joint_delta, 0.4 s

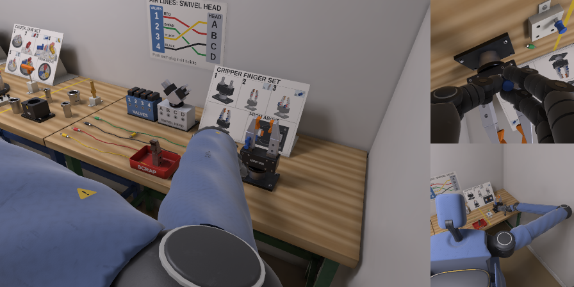R joints 89 68 -112 123 -19 -28 33, 787 -270 135, 70 35 -62, -16 93 34, 0, tips 0 -9 175, 15 10 178, -15 8 177. Torso joints 792. Base. Camera 280 -813 673, 51 67 -54, 81 -58 5

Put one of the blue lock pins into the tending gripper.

R407551470452819608272500t500505498i500496498m500497499 B500500500
